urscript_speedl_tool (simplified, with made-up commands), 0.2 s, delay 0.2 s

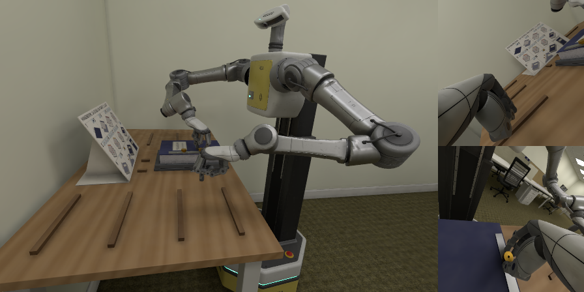R -67 332 970, 0 100 1, 85 0 -53, 18, tips 16 32 133, 27 65 134, 6 66 134, -11 46 60. L -34 317 628, -38 93 2, 92 38 -6, 0, tips 22 -47 87, 19 -52 134, 6 -47 80, -11 -43 72. Base. Camera 1180, 2 31 95, 100 -6 0

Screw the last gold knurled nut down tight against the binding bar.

right: speedl(in_tool([0.001, -0.001, 0.000, 0.00, 0.00, 0.00]), a=5)
right: rq_move(194)
right: set_thumb([-0.003, -0.023, 0.001])
right: set_index([0.000, 0.022, 0.003])
right: set_middle([0.000, 0.018, 0.002])
right: set_ring([0.000, -0.002, 0.006])
left: speedl(in_tool([0.002, -0.001, -0.001, 0.00, 0.00, 0.00]), a=5)
left: rq_move(255)
left: set_thumb([0.000, 0.000, 0.000])
left: set_index([0.000, 0.000, 0.000])
left: set_middle([0.000, 0.000, 0.000])
left: set_ring([0.000, 0.000, 0.000])
set_base([0.000, 0.000, 0.00])
